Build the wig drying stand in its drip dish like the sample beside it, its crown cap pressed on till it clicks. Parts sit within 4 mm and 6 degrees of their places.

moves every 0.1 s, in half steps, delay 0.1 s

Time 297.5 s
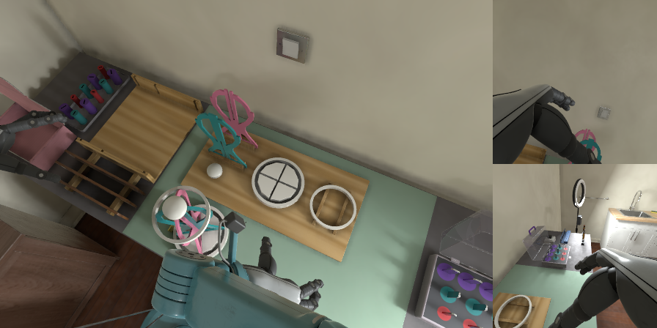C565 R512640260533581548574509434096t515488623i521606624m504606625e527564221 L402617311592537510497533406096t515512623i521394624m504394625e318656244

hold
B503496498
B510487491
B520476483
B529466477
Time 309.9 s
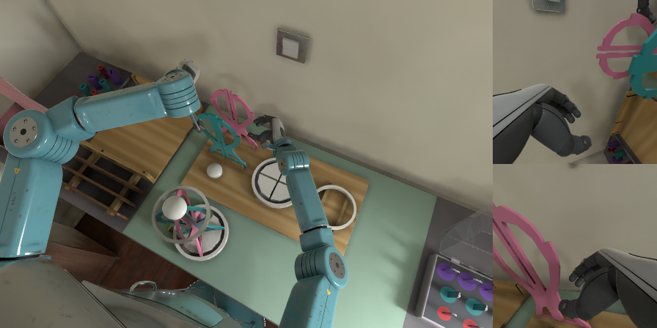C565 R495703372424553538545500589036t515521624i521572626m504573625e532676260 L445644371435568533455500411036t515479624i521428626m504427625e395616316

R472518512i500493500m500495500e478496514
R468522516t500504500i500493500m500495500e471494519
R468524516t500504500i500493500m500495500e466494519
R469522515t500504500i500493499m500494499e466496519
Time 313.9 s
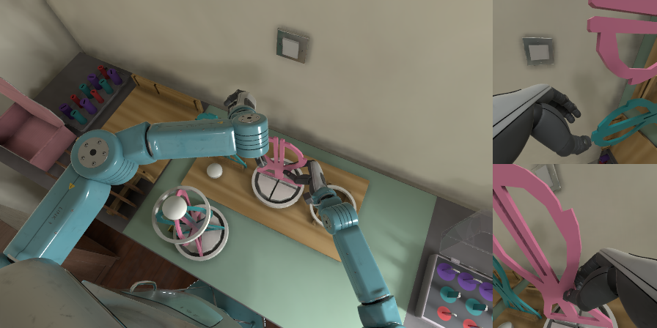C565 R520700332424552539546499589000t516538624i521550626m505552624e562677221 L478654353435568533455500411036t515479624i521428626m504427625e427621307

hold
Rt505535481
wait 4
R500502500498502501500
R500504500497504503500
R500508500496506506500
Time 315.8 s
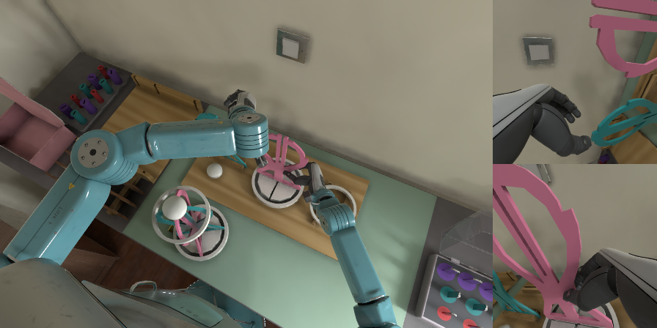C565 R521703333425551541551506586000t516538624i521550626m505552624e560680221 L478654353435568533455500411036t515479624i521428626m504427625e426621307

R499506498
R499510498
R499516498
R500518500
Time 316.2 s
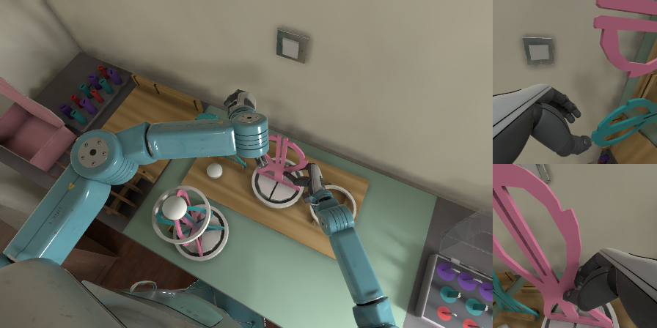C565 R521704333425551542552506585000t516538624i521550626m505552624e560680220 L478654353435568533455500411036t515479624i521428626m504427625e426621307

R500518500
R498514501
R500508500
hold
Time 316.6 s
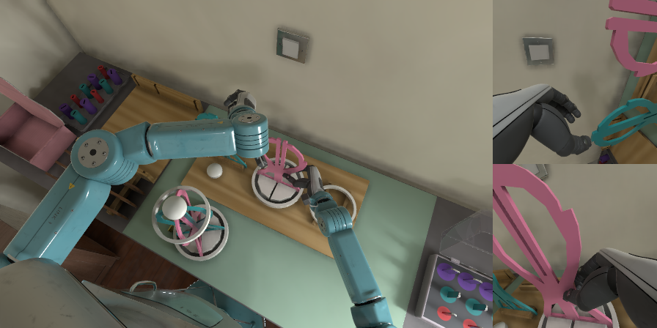C565 R521708333425551542551506586000t516538624i521550626m505552624e559681220 L478654353435568533455500411036t515479624i521428626m504427625e426621307

hold
hold
R500500500t503519492i498487494m500495497 L498510501t500495500i500506500m500505500
Rt501500500i500499500m500499500 L497522503
Rt500499500i501501500m500501500 L495536504i500507500m500505500
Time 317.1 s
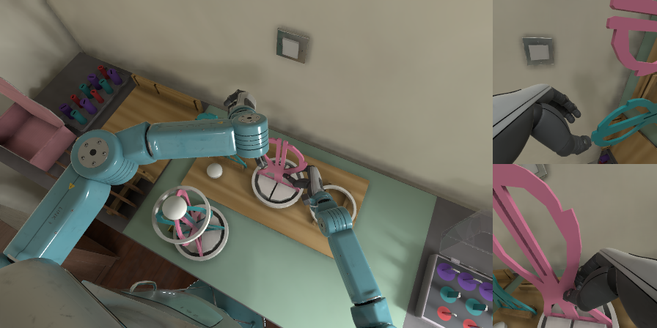C565 R521708333425551542552506585000t516537624i521551626m506553624e559681220 L478654353435568533455500411034t515478624i521429626m504428626e426621307

Rt500499500i501501500m500501500 L493544505t500496500i500507500m500505500
R499500498t500499500i500502500m500502500 L493544505t500496500i500507500m500505500
R503498497t500498500i500502500m500503500 L494540502t500496500i500507500m500506500
R512492493t500492500i500513500m500509500 L496530501t500496500i500507500m500506500
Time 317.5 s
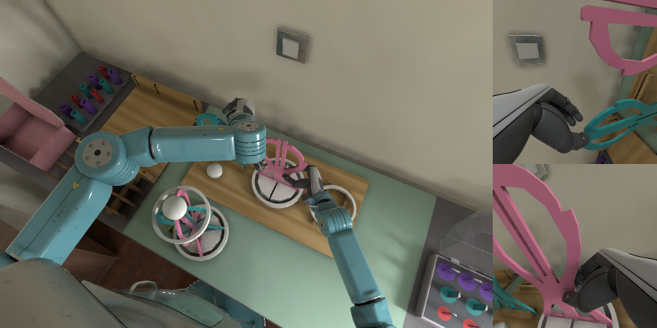C565 R521708333425551542552506585004t515535624i521553626m506555625e559681220 L477663354435568533455500411020t515472624i521438626m504435626e425626308

R523484487t500488500i500519500m499514500 L496520501t500496500i500507499m500506500
R533476480501500497500t500489500i500515499m499513500 L498510501t500496500i500507499m500506500
R538472471500500494500t500494500 Lt500496500m500506500
R543472459497500486500m499504501 Lt500496500i500503500m500506500
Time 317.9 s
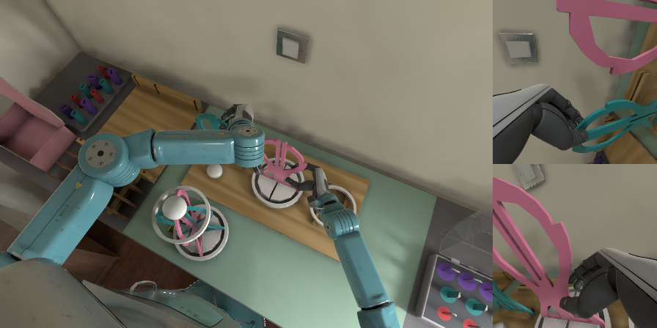C565 R525705330425551542552505585029t515524624i521569626m505568625e562678217 L476667355435568533455500411008t515467624i521447625m504443626e424628309

R545472448494500479500 Lt500499500i500501500m500501500
R545474435494500470500 Lt501486495i499510496m500503497
R542476429491498465500e536434440 Lt503473488i498518491m500507495
R539484431491498463500e530432447 Lt505465481i498524486m501511493
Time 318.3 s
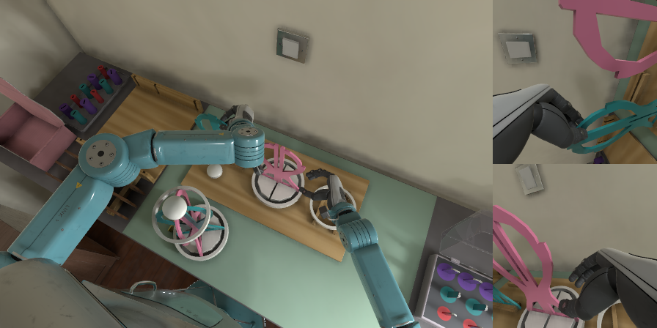C565 R535700319434563541553500585035t515522624i521571625m504572626e569669207 L476667355435568533455500411002t515465624i521449626m504447625e424628309

R537496433490500461500 Lt504467482
R534514441492500460500 Lt504466483i497525486
R528530447493498462500 L500496500t504467483m499510495
R522548456491498463500 L500484500
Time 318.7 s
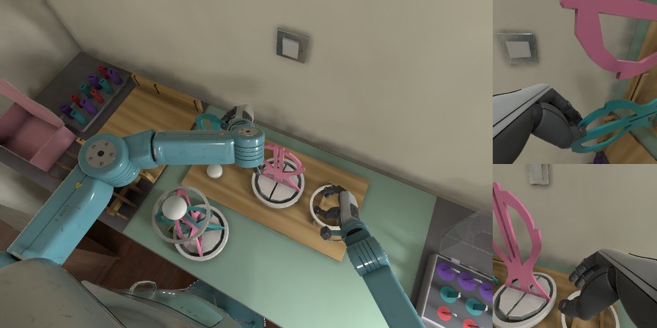C565 R543699305454581536551491585035t515522624i521571625m504572626e573657197 L476667355435568533455500411000t516463623i521449625m506449624e424628309

R520562461491500463500 L500468500
R517572466491500463500 L500450500500502500500
R513572470493500464500 L499434498500504500500e495462498
R509556478494500472500 L496424495500512500500e482454502
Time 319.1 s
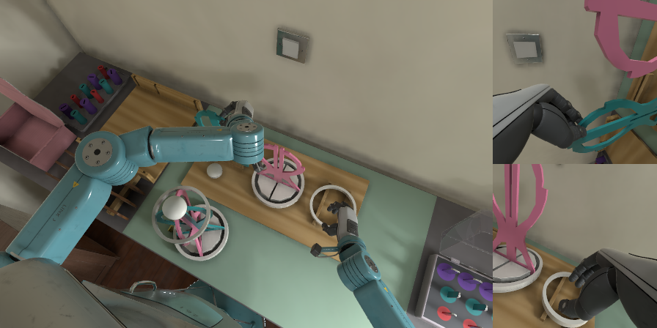C565 R549712297478593531547483587035t515522624i521571625m504572626e573657193 L476661355435568534454500411000t516463623i521449625m504449624e424625309

R507536485496500482500 L493416492501520502500e466450506
R504518494 L488410490501530502500e452448509
L487406488500536500500e442448510
L487402488502538499500e439450507
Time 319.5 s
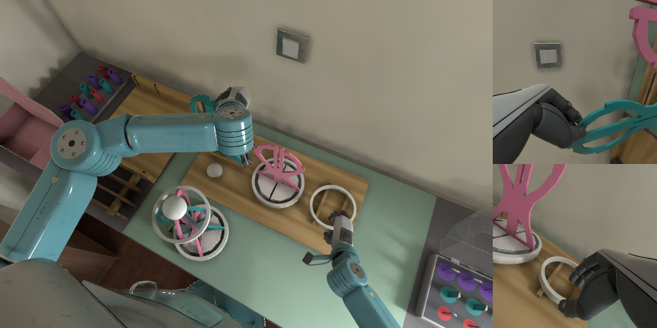C565 R551721293491596528544479587035t515522624i521571625m504572626e571662192 L475645353440568542442500418000t515463623i521449625m504448624e418615310

L487404488503538501500e444456503
L487404488501538502500e446456498
L487404488500538500500
L485404488500538500500
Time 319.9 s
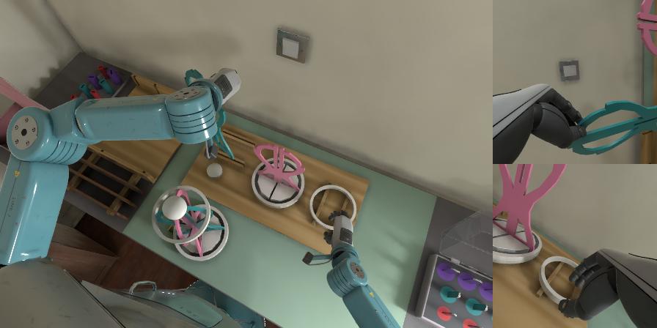C565 R551721293491596528544479587035t515522624i521571625m504572626e571662192 L473624351454567558422501438000t515463623i521449625m504448624e405605311

L485404488501538502500
L485404488501536502500
L485406488502536499500
L488416490502534499500
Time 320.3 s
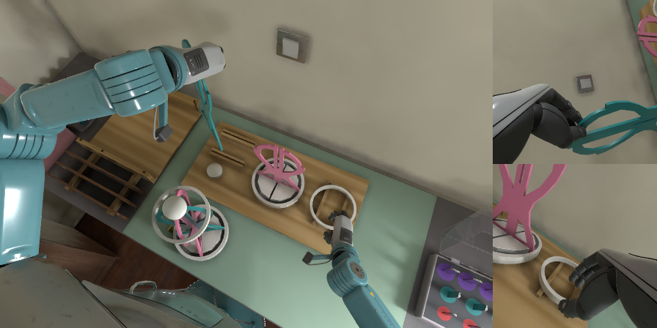C565 R551720293491596528544479587035t515522624i521571625m504572626e571662192 L471604349472567569408500461000t515462623i521449625m504448624e397599309

L489428493500528500500
L494450496501520502500
L497468497503514501500
L497486499
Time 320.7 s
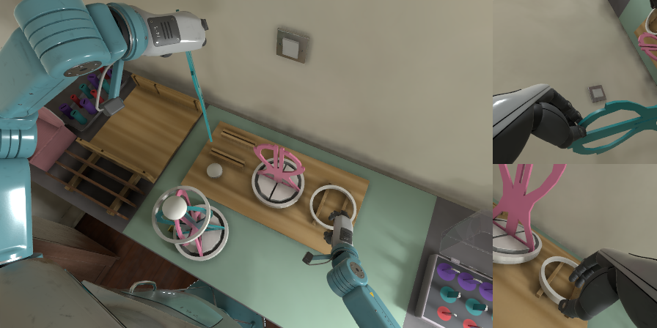C565 R551720293491596528544479587035t515522624i521571625m504572626e571662192 L469589348487567573402501481000t515462623i521449625m504448624e393595308

hold
L500500500
hold
hold
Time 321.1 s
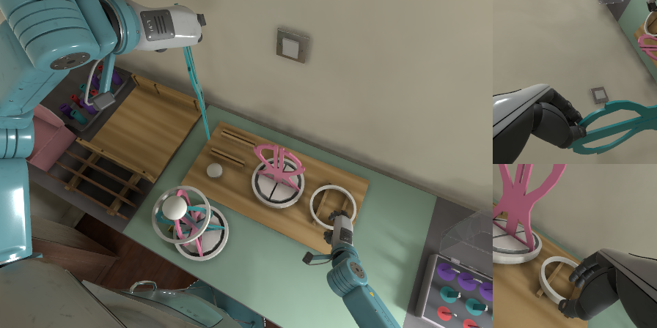C565 R551721293491596528544479587035t515522624i521571625m504572626e571662192 L469587348489566574401501484000t515462623i521449625m504448624e393595308

L510498492500506500500
L524498483502512499500
L545498471503522497500e510500498
L562498459503532497500
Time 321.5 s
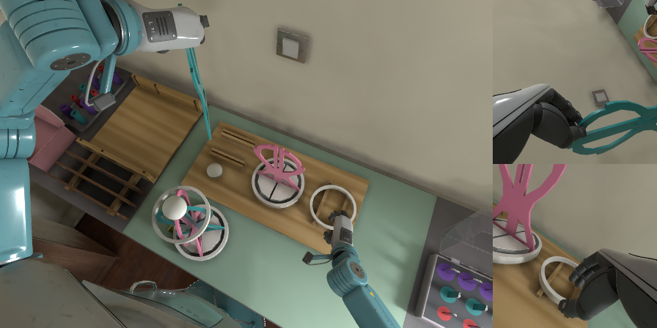C565 R551720293491596528544479587035t515522624i521571625m504572626e571662192 L471587346492566575401501488000t515463623i521449625m504448624e394595308

L572496453504538499500
L576496451506540498500
L573496450505540496500i497526486m501511494
L567498450505536496500
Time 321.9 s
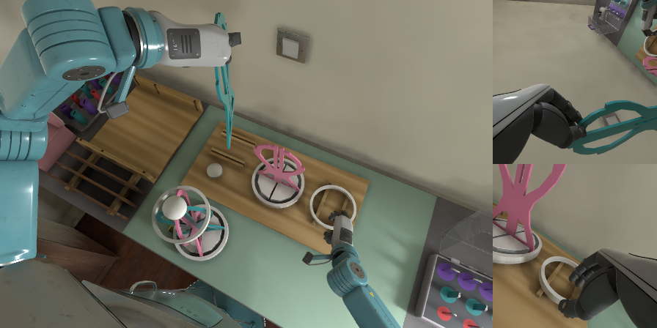C565 R551721293491596528544479587035t515522624i521571625m504572626e571662192 L486586337512564576401503514000t515462623i521449625m504448624e399596307

L558502449505532496500
L551504447503530497500
L540506447504526499500
L534506452504520499500
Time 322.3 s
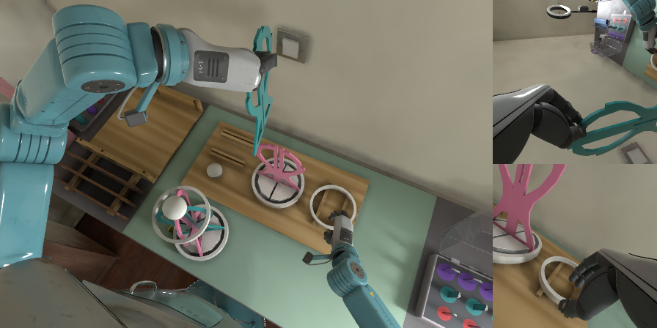C565 R551720293491596528544479587035t515522624i521571625m504572626e571662192 L500586326532561573407505537000t515463623i521450625m502449624e406598307

L522506462502514499500
L515504476500510500500
L507502489499506498500
hold
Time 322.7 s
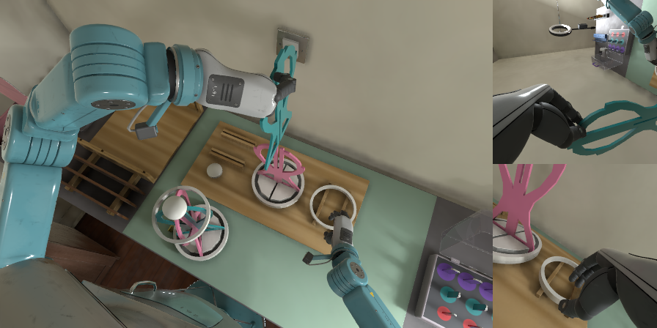C565 R551720293491596528544479587035t515522624i521571625m504572626e571662192 L505587318540560569412504548000t515463623i521450625m502449624e409600307

hold
hold
hold
Lt506467483i497526485
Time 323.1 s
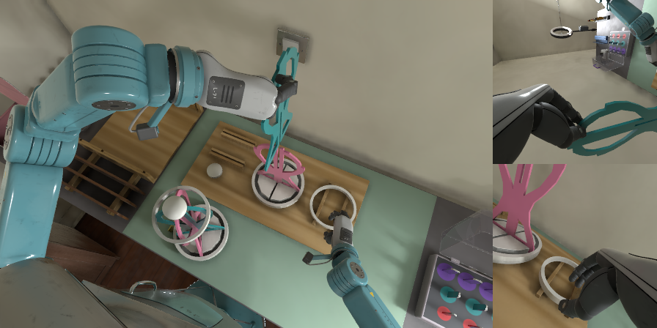C565 R551721293491596528544479587035t515522624i521571625m504572626e571662192 L506588317542560569413505549000t515463623i521450625m502449624e409600307

hold
Lt507467483
hold
Lt506467483
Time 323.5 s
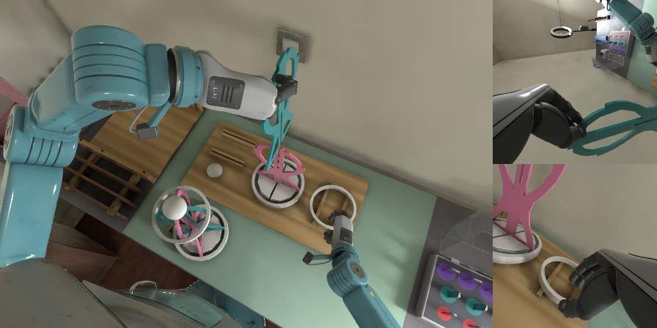C565 R551721293491596528544479587035t515522624i521571625m504572626e571662192 L506588318542560569413505549000t515463623i521450625m502449624e409600307

hold
hold
hold
hold
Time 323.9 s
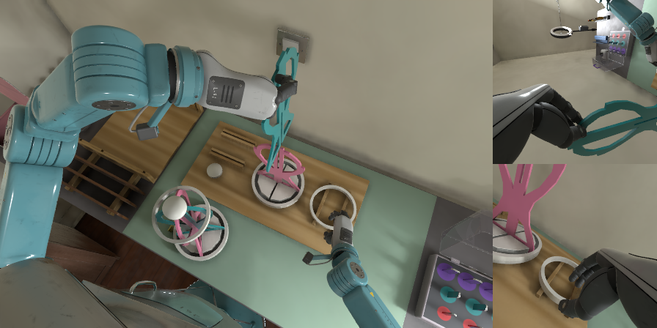C565 R551721293491596528544479587035t515522624i521571625m504572626e571662192 L506588318542560569413505549000t516463624i521450625m502449624e409600307

L500506500501502502500
L500516500501504502500e493504505
L500526500501504502500
L501532502
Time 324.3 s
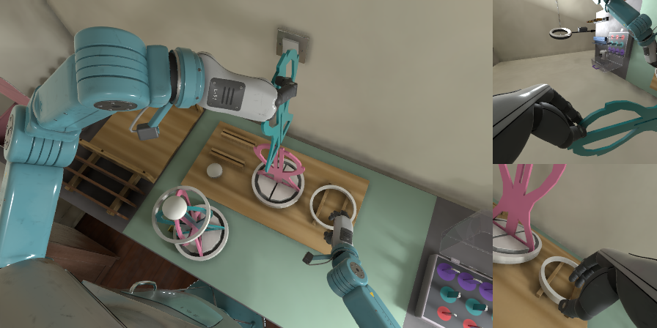C565 R551721293491596528544479587035t515522624i521571625m504572626e571662192 L506589317542560568413504550000t516463624i521450625m502449624e409601307

L503544503
L503556503
L501568504
L502574506
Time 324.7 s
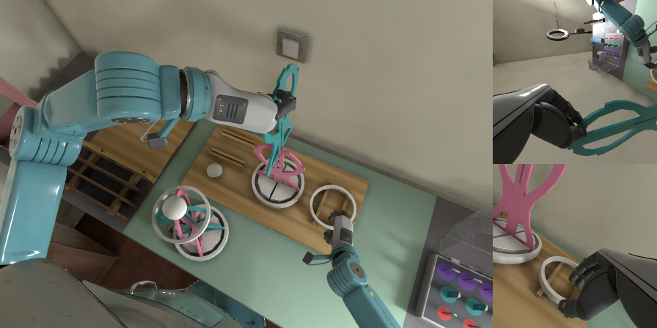C565 R551721293491596528544479587035t515522624i521571625m504572626e571662192 L506598318542560568414504550000t516463624i521450625m502449624e407606310

L502578506
L502578506
L501576504
L501568504e489534510
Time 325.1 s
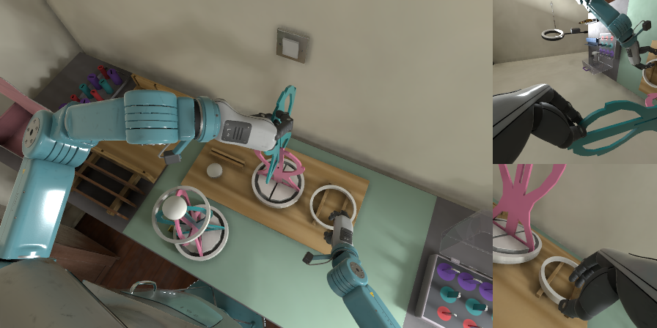C565 R551720293491596528544479587035t515522624i521571625m504572626e571662192 L507614319542560568414504550000t516463624i521450625m502449624e404616315

L501550504
L501530502
L500516500
hold
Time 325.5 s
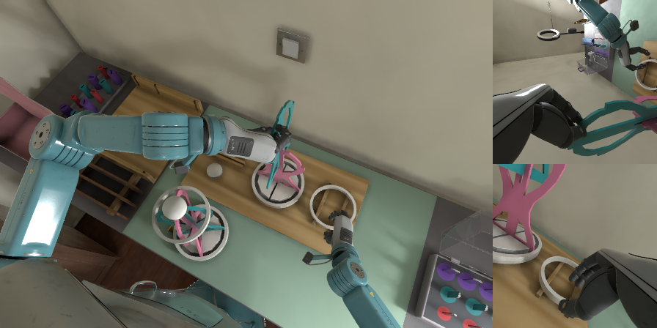C565 R551720293491596528544479587035t515522624i521571625m504572626e571662192 L507625320542560568414504550000t516463624i521450625m502449624e402622316

hold
hold
L500502500
L500506500
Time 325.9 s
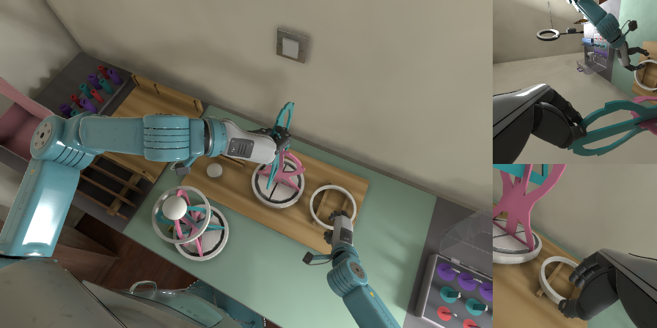C565 R551721293491596528544479587035t515522624i521571625m504572626e571662192 L507626320542560568414504550000t516463624i521450625m502449624e402622316

L501516502
L501524502
L501530502
L501534502
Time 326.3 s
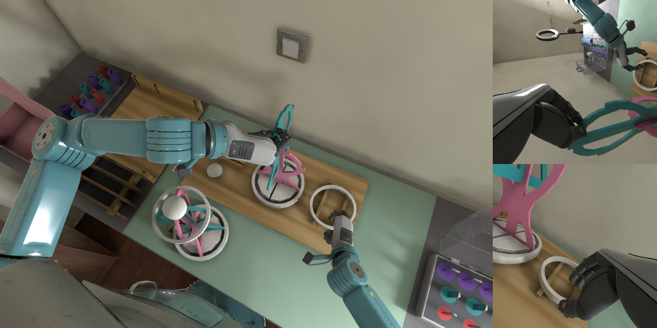C565 R551721293491596528544479587035t515522624i521571625m504572626e571662192 L507629320542560568414504551000t516463624i521450625m502449624e402624317

L501536504
L502540506
L506544511498500501500
L508550516496500501500
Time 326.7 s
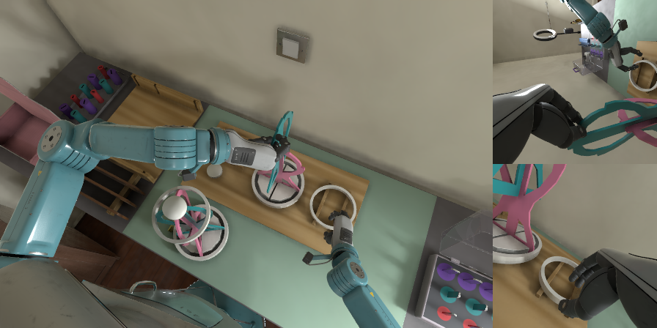C565 R551720293491596528544479587035t515522624i521571625m504572626e571662192 L507637321542560568414504551000t516463624i521450625m502449624e401629317

L509552518494500502500
L509552518495500504500
L511552517495500504500
L510550516
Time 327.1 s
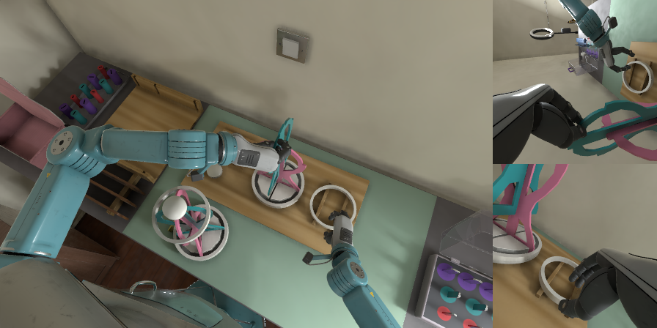C565 R551721293491596528544479587035t515522624i521571625m504572626e571662192 L509648324541563566414504550000t516463624i521450625m502449624e401635318

L506546511498500501500
L502538506498502501500
L501526502
L500516500500500500500
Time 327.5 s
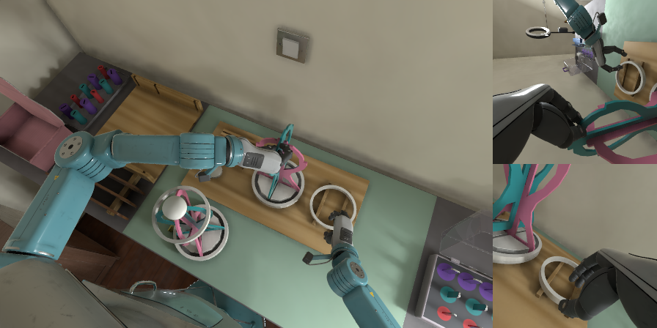C565 R551721293491596528544479587035t515522624i521571625m504572626e571662192 L510657327541565564414504551000t516463624i521450625m502449624e402640317

L500508500
hold
hold
hold
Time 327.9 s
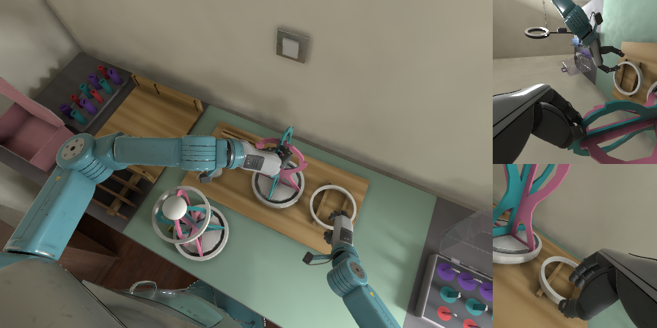C565 R551721293491596528544479587035t515522624i521571625m504572626e571662192 L510660327541565564414504551000t516463624i521450625m502449624e402642317

hold
R498506501t500505500i500496500m500495500 L499500498
R497512503
R496524506i500496500 L500502500
R496532508t500504499m500498499 L500504500
R497538510t501511497i500494498m500496498 L500508500
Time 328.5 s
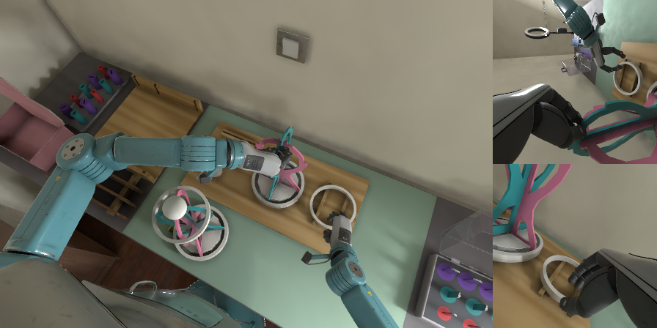C565 R550723294491596528544479587026t515526624i521567625m504567626e570664193 L510660327541565564414504551000t516463624i521450625m502449624e402642317

R495536510t500501500i500499500m500499500 L499512498
R495528508t500505499i500496500m500498500 L499516498
R497518503t500510497i499493498m500496499 L500520500
Rt499496501i500502500m500502500 L500518500
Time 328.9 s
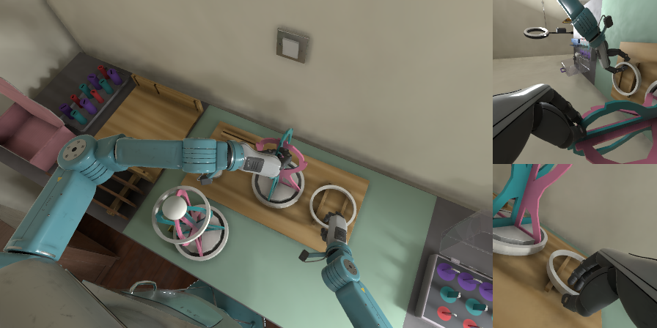C565 R549730296491596528544479587018t516531623i521564625m504565625e567670194 L510662327540565564414504551000t516463624i521450625m502449624e401643317

R500502500i500505501m500503501 L498512501
Rt499490503
Rt500496501 L500502500
hold
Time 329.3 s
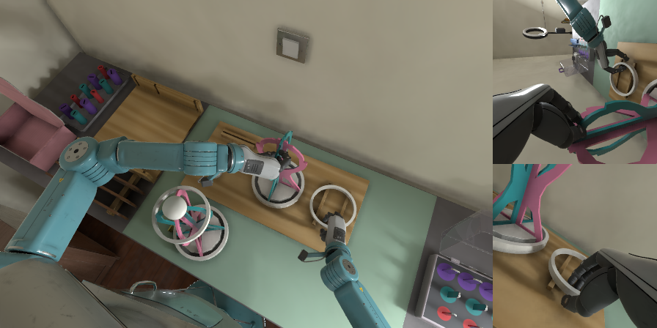C565 R549731296491596528544479587022t515529624i521566625m504566625e567671194 L510665327541565564414504551000t516463624i521450625m502449624e401645317

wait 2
Rt500506500i500496500m500495500 Lt503482493i498514494m501505497
L499498498t501500500i500501500m500501500
Ri500496500m500495500 Lt500501500i501499500m500499500
Rt500505500i500496500m500495500 Lt501501500i502499500m500499500
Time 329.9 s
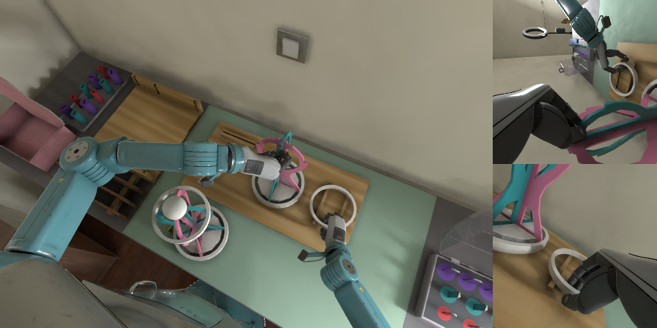C565 R549731296491596528544479587015t515532624i521563625m504562625e567671194 L510665326541565564414504551002t515465624i519448626m502448625e401645317

Rt500504500i500496500m500495500 Lt500501500i501498500m500498500
Rt500504500i500496500m500494500 L497496499t500502499i501498499m500497499
Rt500505500i500496500m500494500 L492488490t500508500i501487500m500490500
Rt500500499i500496500m500500499 L486480479t500512500i500483500m501485500
